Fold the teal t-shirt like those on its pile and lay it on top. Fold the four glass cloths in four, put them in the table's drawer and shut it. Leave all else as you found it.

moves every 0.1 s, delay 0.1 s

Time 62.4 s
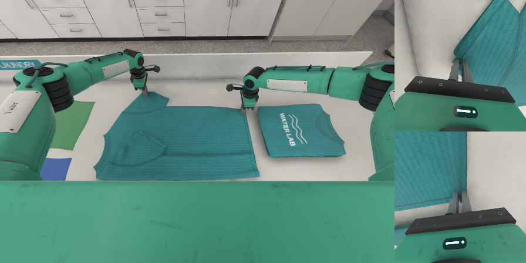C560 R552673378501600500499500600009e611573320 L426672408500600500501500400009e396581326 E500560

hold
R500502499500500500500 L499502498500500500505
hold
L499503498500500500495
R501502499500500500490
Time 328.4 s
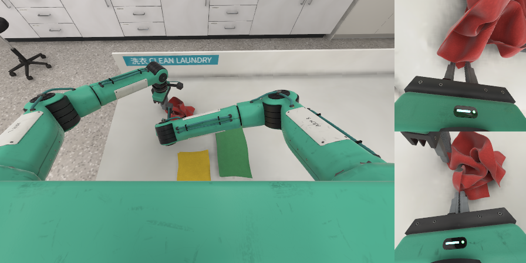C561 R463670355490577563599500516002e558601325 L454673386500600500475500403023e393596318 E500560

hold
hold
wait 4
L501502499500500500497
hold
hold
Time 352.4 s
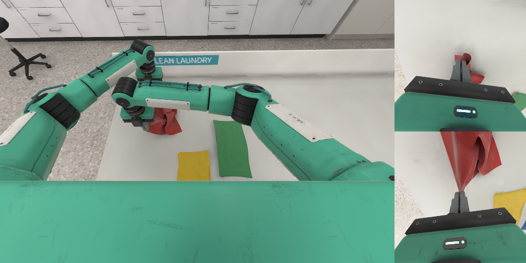C561 R441650338500600500600500502002e535594325 L442657398499600500600501502003e393596318 E500560

R523471498 L522471499
R525472498 L525472499e512487511
R526472498 L527473498e514488511
R527472498 L528473498
R529474498e525487507 L529474498
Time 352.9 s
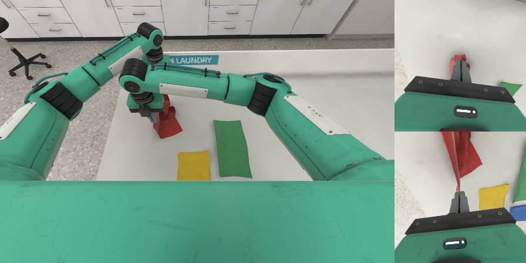C561 R454633337500600500600500502002e547589330 L454640397499600500600501502003e398590323 E500560

R529475498e528477509 L528475498
R529476497e528475508 L529477499
R528478497e528478506 L528478498
R529479498e529475505 L528479498
R529479498e529477503 L528480498
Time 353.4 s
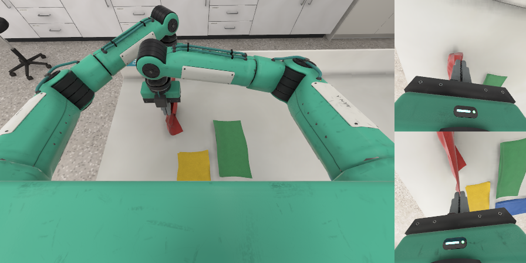C561 R469620337500600500600500502002e562579334 L470627397499600500600501502003e408585328 E500560

R529480498e528485500 L529481498
R530481498e529484499 L530481499
R531482498e532476498 L530482499
R532482498500501500500e531478496 L531483498
R533483498 L532483498
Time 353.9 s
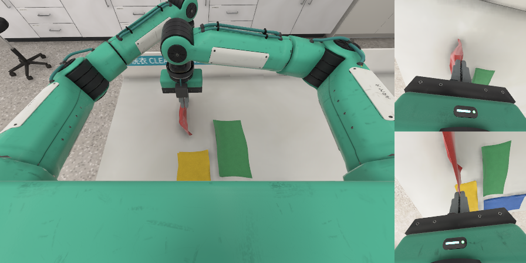C561 R486609336500600500600500502002e578566334 L486617397499600500600501502003e420579333 E500560

R534484498 L532484498
R532485498 L531485499
R525489498 L525490499
R517493498 L516493499501500499500
R508496499 L507496498
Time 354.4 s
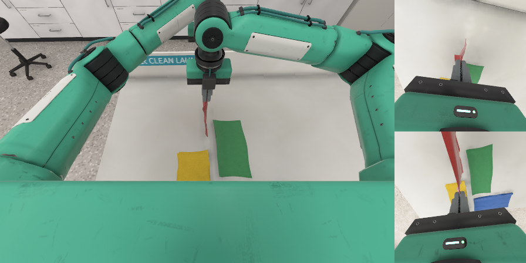C561 R502601336500600500600500501002e594561329 L502609396499600499600501502003e435573335 E500560

hold
L499499499
hold
hold
hold
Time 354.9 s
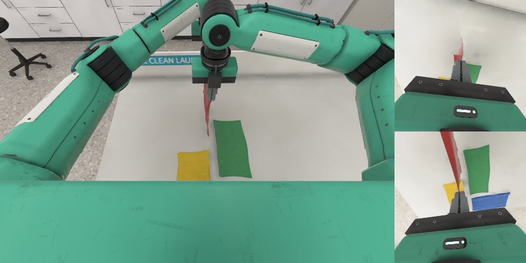C561 R505600336500600500600500501002e597561329 L505608396500600500600500502003e437573335 E500560

L498499498
hold
hold
hold
R499499498
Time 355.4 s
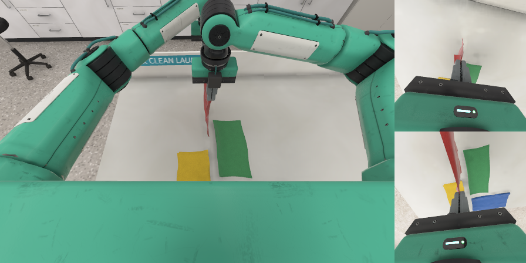C561 R505600336500600500600500501002e597561329 L504608396500600500600500502003e436573335 E500560

hold
L499499499
R499499499
hold
hold
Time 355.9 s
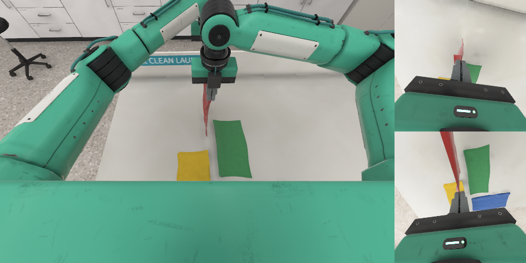C561 R505600336500600500600500501002e596561329 L504608396500600500600500502003e436573335 E500560

hold
hold
hold
hold
hold
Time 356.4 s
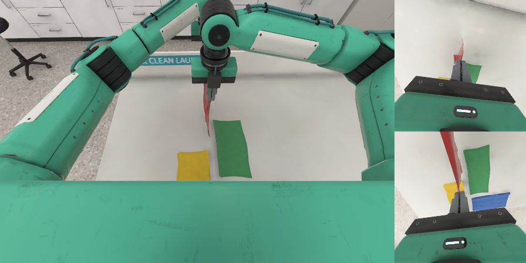C561 R505600336500600500600500501002e596561329 L504608396500600500600500502003e436573335 E500560

hold
hold
hold
hold
hold
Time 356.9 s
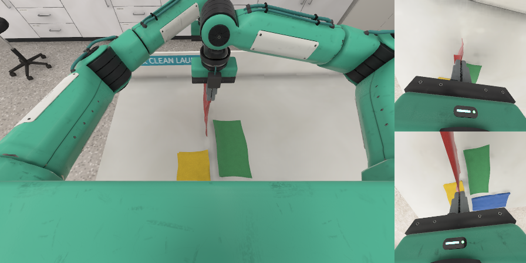C561 R505600336500600500600500501002e596561329 L504608396500600500600500502003e436573335 E500560

hold
hold
hold
hold
hold
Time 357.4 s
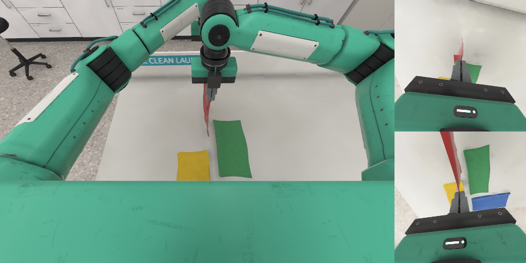C561 R505600336500600500600500501002e596561329 L504608396500600500600500502003e436573335 E500560

hold
hold
hold
R497506499 L497504500
R495513500500499500500 L494510500
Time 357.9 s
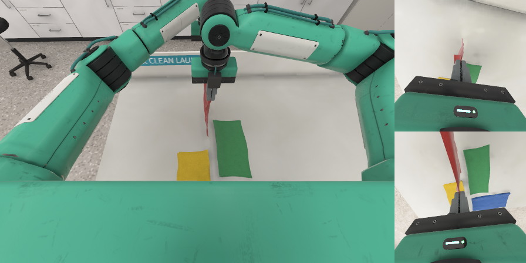C561 R505600336500600500600500501002e596561329 L504608396500600500600500502003e436573335 E500560

R491518501 L489516501
R487521501 L485520501
R482522500 L483521500e487509498
R480521499 L482520499
R480519499 L480518499
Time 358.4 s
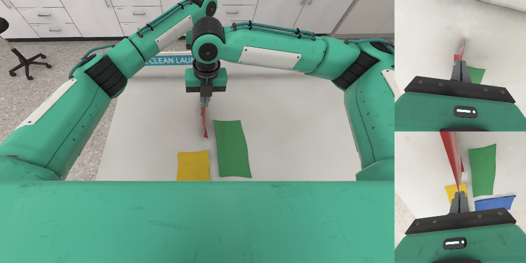C561 R499611337500600500600500502002e591567330 L498618397500600500600500502003e431578334 E500560

R479518498 L481517498
R479518498 L481517498
R479518499 L480516498
R478518499e480508503 L480516499
R478517499 L480515499
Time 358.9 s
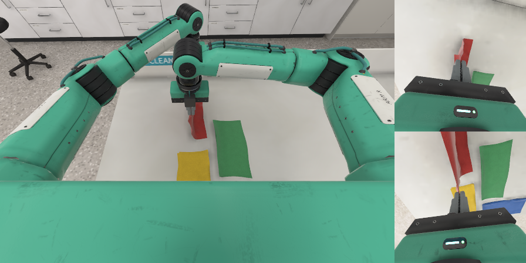C561 R488622337500600500600500502002e581573332 L488628397500600500600500502003e422584331 E500560

R479517499 L480515498
R479518499 L480516498
R479518499 L481516499
R479517499 L482515499
R479518498 L482515499
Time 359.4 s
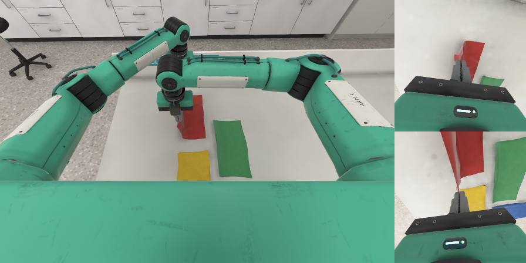C561 R476632337500600500600500502002e569578333 L477638397500600500600500502003e414590328 E500560

R480518499 L482516499
R480518499 L481516499
R480518499 L482515499
R480518499e479507498 L483515498
R480518499 L482515499
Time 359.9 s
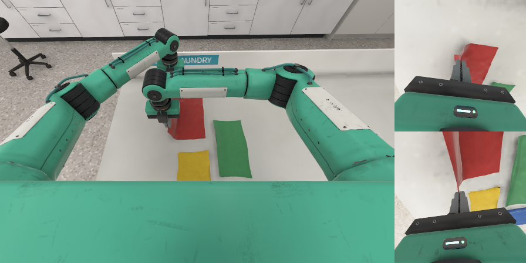C561 R464643336500600500600500502002e558584332 L467647397500600500600500502003e407594325 E500560

R480517499 L482515499e492503496
R480518499 L482515499
R480518499 L483515499
R480518499 L483516498
R481518499 L482515498
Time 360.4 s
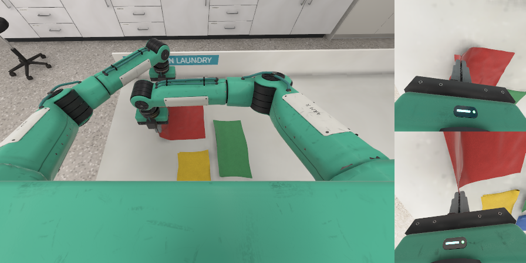C561 R452653336500600500600500502002e545589330 L456656397500600500600500502003e401597321 E500560

R481518499 L483515499
R481518499 L483515499
R481518499 L483515499
R481519498 L483515499
R482518499 L484514498
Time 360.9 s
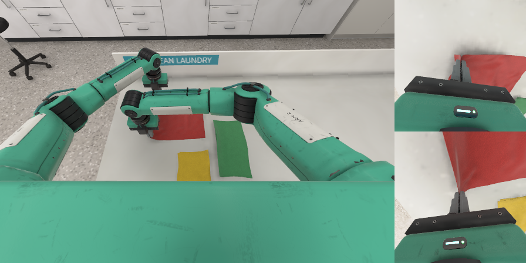C561 R442663336500600500600500502002e533594325 L447665397500600500600500502003e397600318 E500560

R486514499 L487511499
R490509499e486501494 L491507499
R496504499 L496503499
L500500499
hold
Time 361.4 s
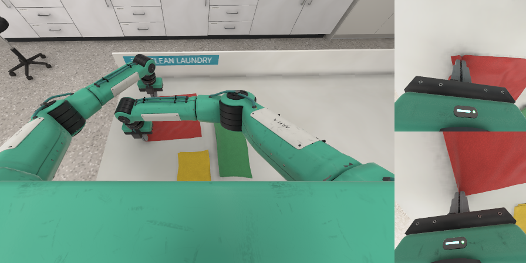C561 R434672336500600500600500502002e525596321 L440671397500600500600500502003e395602316 E500560

hold
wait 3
R502499500 L502498499
hold
hold
hold
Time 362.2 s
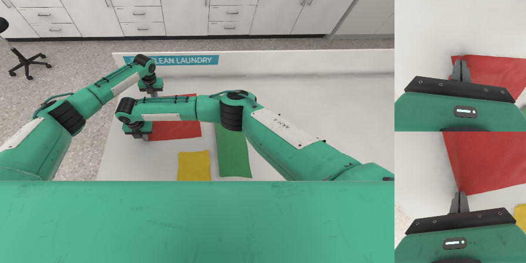C561 R434672337500600500600500502002e525596321 L440671397500600500600500502003e395602316 E500560

R501499499500500500518 L501500499
L501502499
hold
hold
hold
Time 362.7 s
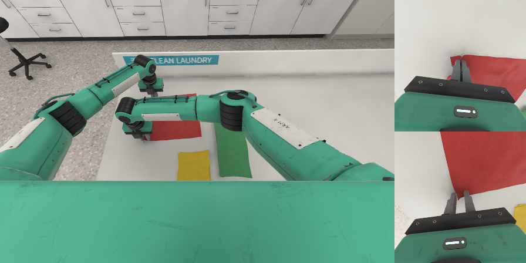C561 R434672337500600500600500502020e525596321 L440672397500600500600500502003e396602316 E500560

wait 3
L500500499
L500501499
L501501499
L501501499
hold
hold
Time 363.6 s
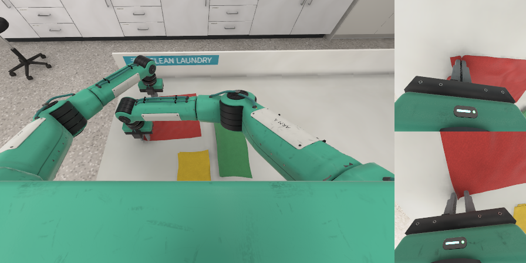C561 R434672337500600500600500502020e525597321 L440673397500600500600500502003e396602316 E500560

hold
L500501499500500500506
L499501499
L497500499500500500507
L496500498
L497501498500500500506
